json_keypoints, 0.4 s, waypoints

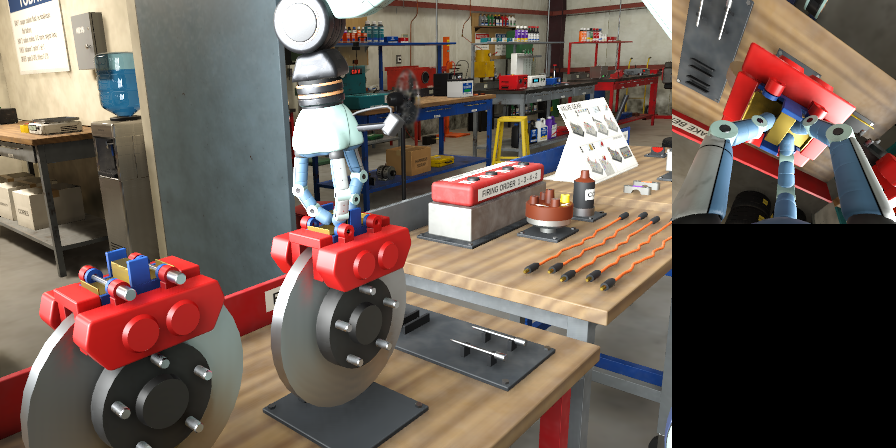R 439 209 1033, -2 -10 -100, -10 99 -9, 17, tips 0 -20 147, 11 10 144, -11 10 144. Base. Camera -156 696 1226, 75 -61 -26, -64 -77 -5
{"arm": {"points": [442.2, 220.6, 1152.0, 441.2, 190.7, 1034.4, 437.5, 227.3, 1030.9], "thumb": [0.0, -20.0, 146.8], "index": [10.5, 10.2, 144.1], "middle": [-10.6, 10.3, 143.7]}, "base": [0.0, 0.0, 0.000]}

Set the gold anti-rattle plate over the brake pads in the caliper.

{"arm": {"points": [442.2, 220.6, 1152.3, 441.8, 184.1, 1035.2, 436.9, 233.9, 1030.5], "thumb": [0.0, -21.4, 146.8], "index": [22.0, 10.6, 147.8], "middle": [-20.7, 10.6, 147.5]}, "base": [-0.2, 0.1, 0.000]}
